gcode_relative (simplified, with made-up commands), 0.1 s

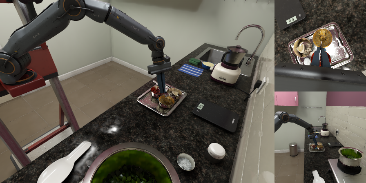R 642 518 67, 36 -7 -93, -53 -84 -15, 6. Camera 933 -148 565, -47 66 -59, 78 62 6

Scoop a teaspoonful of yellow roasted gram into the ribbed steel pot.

G91 G1 X0.2 Y0.5 Z0.4 A0.0 B0.0 C0.0 S0.0
